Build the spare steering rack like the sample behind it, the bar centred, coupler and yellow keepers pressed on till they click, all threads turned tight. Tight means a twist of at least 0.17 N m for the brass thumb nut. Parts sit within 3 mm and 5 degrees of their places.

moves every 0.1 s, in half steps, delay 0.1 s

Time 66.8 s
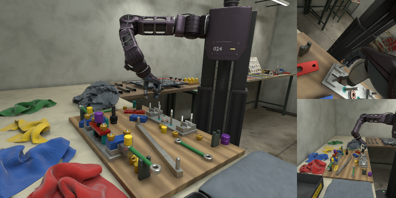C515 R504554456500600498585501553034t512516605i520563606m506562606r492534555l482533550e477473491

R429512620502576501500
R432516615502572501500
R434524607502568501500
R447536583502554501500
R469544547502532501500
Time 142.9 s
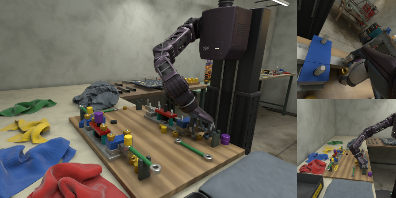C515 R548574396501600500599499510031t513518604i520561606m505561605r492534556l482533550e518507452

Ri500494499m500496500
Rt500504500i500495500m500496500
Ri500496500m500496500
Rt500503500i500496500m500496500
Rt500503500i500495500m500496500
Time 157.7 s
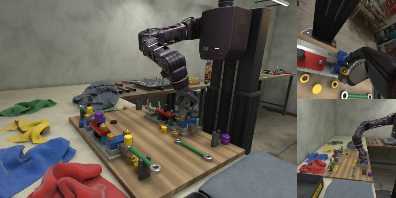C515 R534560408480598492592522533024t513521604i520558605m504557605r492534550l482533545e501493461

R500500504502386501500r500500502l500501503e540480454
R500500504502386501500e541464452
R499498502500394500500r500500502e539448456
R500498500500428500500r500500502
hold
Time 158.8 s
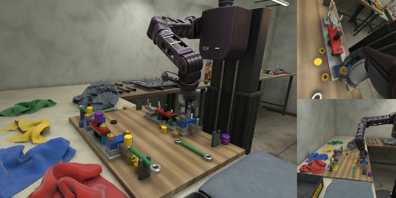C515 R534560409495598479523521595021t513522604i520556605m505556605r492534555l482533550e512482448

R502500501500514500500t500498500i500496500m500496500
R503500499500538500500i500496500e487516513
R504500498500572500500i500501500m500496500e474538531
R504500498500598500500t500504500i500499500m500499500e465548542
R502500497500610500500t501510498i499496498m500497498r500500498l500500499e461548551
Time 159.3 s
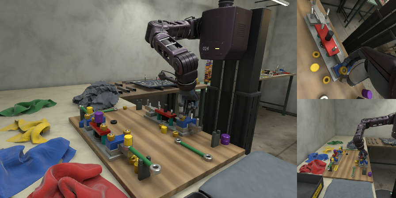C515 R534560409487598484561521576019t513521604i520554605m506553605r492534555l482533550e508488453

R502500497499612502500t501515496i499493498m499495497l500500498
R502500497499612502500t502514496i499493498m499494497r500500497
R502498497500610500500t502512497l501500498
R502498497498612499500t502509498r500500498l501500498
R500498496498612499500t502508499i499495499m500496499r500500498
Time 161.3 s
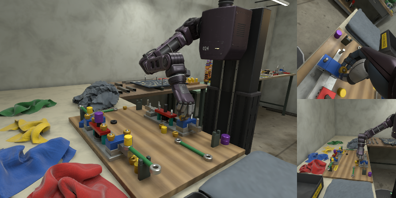C515 R534560408489598518551521416015t513524604i520552605m505552605r491536547l482535543e503519480

Rm500494498
R502502501500498500500t501508498i499496499m500497499
R502502501500494500500t500501500i500499500m500499500
R502502501500476500500t500498500i500502500m500502500e488480493
R503502502500438500500t500496500i500504500m500504500e475448475
R505502503500406500500e473428460
R505500503500390500500t500498500e483424447
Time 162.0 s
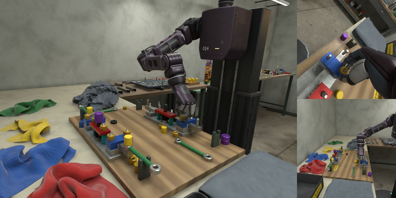C515 R534561408484598514572521434021t512521604i520555605m505555605r491536547l482535543e501514479

R505498503500386500500i500501500m500502500r500500501l500500501e495424439
R503498502500386500500i500501500r500500503l500499503e507422431
R502498504500386500500i500502500m500502500r500499503e518422429
R501498503500388500500r500499505l501498505e528428431
R500498504500386500500l500500503
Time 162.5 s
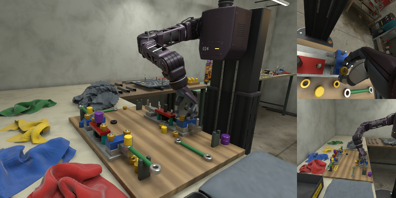C515 R534561409479598495595521521025t512520604i520557605m505558605r491535550l481534545e500495464

R501500503500386500500r500500503
R501500503502386501500t500501500r500500502l500500501e542472451
R499500502502386501500e544452447
R499498502502402501500e538446457
R502498501500442500500r500500501l501500501
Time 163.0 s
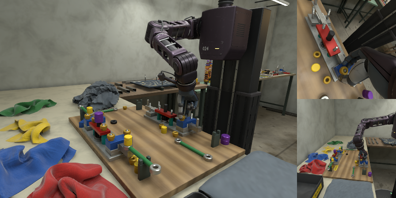C515 R534561409491598481537521590025t512521604i520558605m505558605r491534554l482533549e509485450

R502498501
hold
Rr500499501
Rt500503500i499498500m501497500l500499501
R502500501500502500500t500505500i499496500m501496500
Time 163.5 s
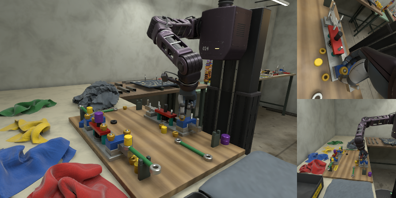C515 R534560409495598479522521595024t512521604i520558605m505558605r491534556l482533549e512482448

R502500501500504500500m500496500
R502500501500510500500t500499500i500496500m500496500
R504500500500518500500i500496500m500496500
R504500500500548500500i500496500m500501500e483526516
R506500499500582500500t501503499i500501500m500499500e469546535
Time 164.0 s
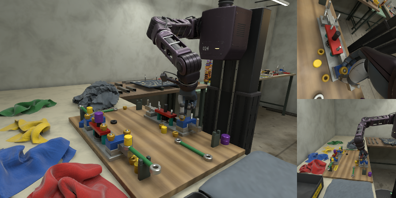C515 R534560409493598480531521593019t512521605i520553605m506553605r491533556l482532550e512482448

R504500498500604500500t501509498i500498499m500497499r500501498l500501499e462552547
R504500498500610500500t501512497i499496498m500495498r500500497l501500498e463542550
R504500498500610500500t501509498i499496499
R504500498500612500500t502510498i499496499r500500498l501500498
R502498497500612500500t502511497i499495498m499495498r500500498l501500498
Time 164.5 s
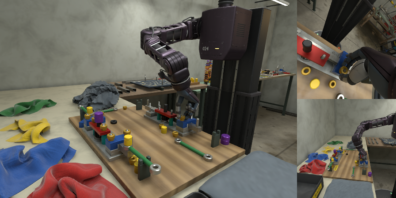C515 R534561408480598493591521535016t512524604i520553605m506553605r491533553l482533548e503491458

R502498497500610500500t502513497i499494498m499494498r500500498
R502498497500612500500t502514496r500500498l500500498
R502498497500608500500r500500498l500500498
R501498498500584500500i499493498m500493497r500500498
R503498499500554500500r500500498l500501498
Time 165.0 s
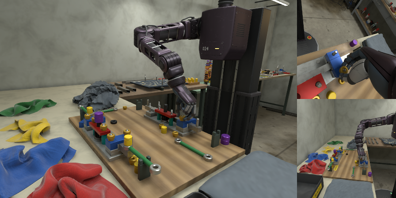C515 R534561408482598512583521449015t512525604i520553605m505553605r492533550l482533545e495489468

R503500499500532500500
R503498499500524500500
R506498499500520500500t503513496i499494498r500501499l500501499e498510508
R517498496498516499500e506580529
R508498498500520500500e520638552
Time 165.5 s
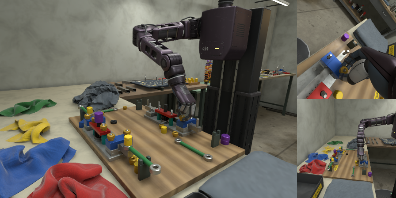C515 R534561408486598516567521429015t512524604i520552605m505552604r492534548l482534544e494487470

R499498502500526500500t503516496i499498500m500497499r500501499l500501499e530636551
R498498499501526503500t504518495e539608536
R500500500501522503500t503515495i499497499m500495498e545592525
R500500500502514501500r500501499e537564516
hold
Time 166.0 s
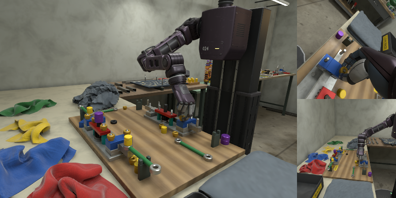C515 R534560408489598518553521418015t513524604i519552605m505552605r492535547l482535543e501515480

R503500499502502501500
hold
Rt501514496i500494499
R503500499500498500500t500508498i500497499m500497499
R503500499500494500500t500501500i499500500m500499500e494492499
R502500501500472500500t500498500i499503500m500502500e485474491
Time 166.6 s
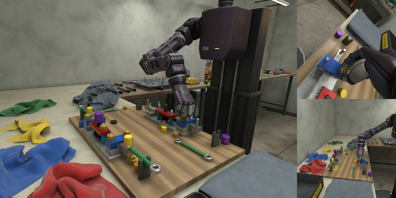C515 R534560408489598518551521417015t513524604i520552605m505552604r492536547l482535542e503519480

R503500502499434502500t500497500i500504500m500504500e473446474
R503502502500402500500m500503500e475428457
R503500502500390500500e487424445
R503498502500388500500i500501500m500502500r500499502l500499501e498424438
R504498505500388500500i500502500r500499505l501498505e508422433
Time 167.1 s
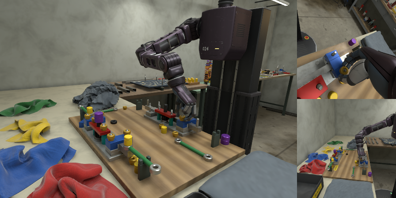C515 R534561408481598509589521459022t513521604i520556605m505556605r492536547l482535542e499506473

R502498504500388500500r500499504l500499503e519422427
R501498503500388500500i500502501m500501501l501498503e532428426
R501498503500386500500r500500502l500499504
R501498503500386500500
R500500504501388498500e540476454
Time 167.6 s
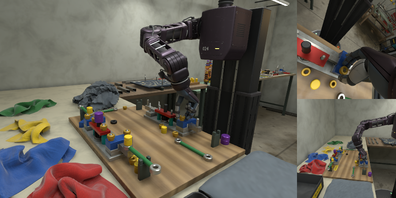C515 R534561408481598489584522549025t513520604i520558605m505558605r492534551l482533547e504489457

R498500503500388500500r500500502e541452452
R499500502500406500500e536452461
R502500501502446501500
Rr500500501
R500498500500498500500
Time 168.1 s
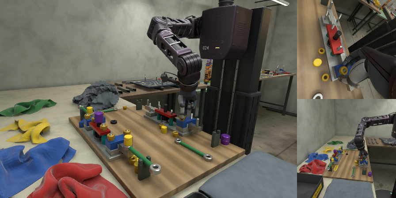C515 R534561409495598480523521595025t513520604i520558606m505558606r492534554l482533550e512482448

Rr500499501
hold
Rt500504500i500494500m500495500
R502500501500502500500t500505500m500494500
R502500501500504500500i500494500m500494500
